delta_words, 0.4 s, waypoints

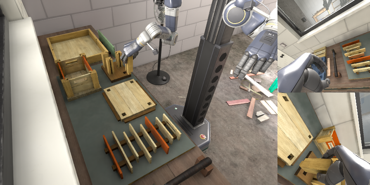R -69 589 921, -23 88 42, -87 0 -49, 30, tips 15 23 124, 23 68 125, 6 69 125, -9 40 60, -21 40 54. L 332 355 471, -12 99 -1, 65 8 76, 24, tips 15 -27 124, 24 -66 125, 7 -66 125, -10 -40 66, -22 -39 60. Base. Camera 1550, -1 68 73, 100 1 0

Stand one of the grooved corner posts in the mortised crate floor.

R right 44 down 3 near 84 tipaway 0 close 15t501514496i499494499m500492498r499501497l500501497 L right 0 tipaway 0 open 1t500500500i500500500m500500500r499500500l500500499
